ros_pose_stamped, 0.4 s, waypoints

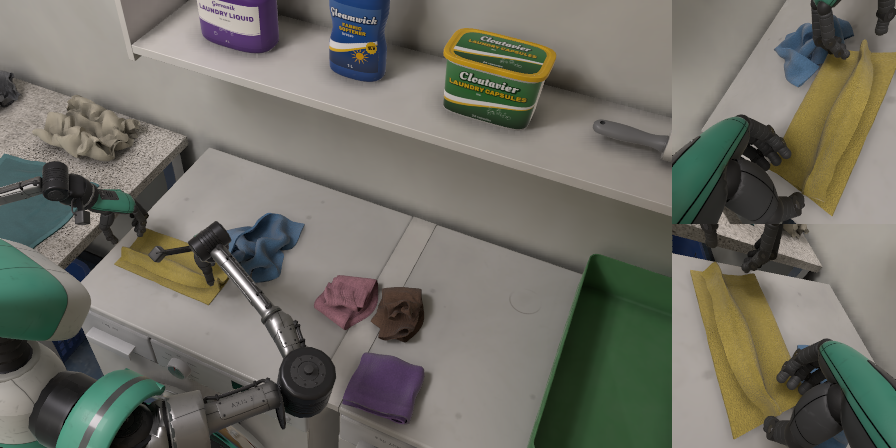R 520 -54 908, -2 -2 -100, 75 66 -3, 40, tips 15 19 124, 21 74 125, 4 74 125, -13 75 122, -28 76 109. L 520 164 921, -3 2 -100, -83 55 3, 40, tips 15 -19 124, 21 -75 125, 4 -74 125, -12 -74 121, -28 -77 109. Base. Camera -224 -719 2066, 62 30 -72, 44 -90 0
right_pose: {position: {x: 0.5199, y: -0.0540, z: 0.9082}, orientation: {x: -0.414, y: -0.910, z: 0.014, w: 0.005}}
right_gripper: {position: 0.0399}
right_thumb: {thumb_x: 0.0151, thumb_y: 0.0194, thumb_z: 0.1241}
right_index: {index_x: 0.0212, index_y: 0.0741, index_z: 0.1254}
right_middle: {middle_x: 0.0040, middle_y: 0.0743, middle_z: 0.1253}
right_ring: {ring_x: -0.0126, ring_y: 0.0748, ring_z: 0.1217}
right_little: {little_x: -0.0277, little_y: 0.0765, little_z: 0.1091}
left_pose: {position: {x: 0.5203, y: 0.1637, z: 0.9210}, orientation: {x: 0.473, y: -0.881, z: -0.014, w: 0.009}}
left_gripper: {position: 0.0402}
left_thumb: {thumb_x: 0.0150, thumb_y: -0.0192, thumb_z: 0.1242}
left_index: {index_x: 0.0209, index_y: -0.0745, index_z: 0.1255}
left_middle: {middle_x: 0.0041, middle_y: -0.0741, middle_z: 0.1255}
left_ring: {ring_x: -0.0121, ring_y: -0.0744, ring_z: 0.1214}
left_little: {little_x: -0.0276, little_y: -0.0768, little_z: 0.1091}
base: {forward: 0.0000, left: 0.0000, turn_left: 0.000}

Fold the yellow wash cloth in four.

right_pose: {position: {x: 0.5203, y: -0.0513, z: 0.9109}, orientation: {x: -0.422, y: -0.907, z: 0.008, w: 0.006}}
right_gripper: {position: 0.0466}
right_thumb: {thumb_x: 0.0151, thumb_y: 0.0144, thumb_z: 0.1241}
right_index: {index_x: 0.0212, index_y: 0.0791, index_z: 0.1254}
right_middle: {middle_x: 0.0040, middle_y: 0.0793, middle_z: 0.1253}
right_ring: {ring_x: -0.0126, ring_y: 0.0798, ring_z: 0.1217}
right_little: {little_x: -0.0277, little_y: 0.0815, little_z: 0.1091}
left_pose: {position: {x: 0.5208, y: 0.1614, z: 0.9206}, orientation: {x: 0.480, y: -0.877, z: -0.009, w: 0.005}}
left_gripper: {position: 0.0469}
left_thumb: {thumb_x: 0.0150, thumb_y: -0.0142, thumb_z: 0.1242}
left_index: {index_x: 0.0209, index_y: -0.0795, index_z: 0.1255}
left_middle: {middle_x: 0.0041, middle_y: -0.0791, middle_z: 0.1255}
left_ring: {ring_x: -0.0121, ring_y: -0.0794, ring_z: 0.1214}
left_little: {little_x: -0.0276, little_y: -0.0818, little_z: 0.1091}
base: {forward: 0.0000, left: -0.0002, turn_left: 0.000}
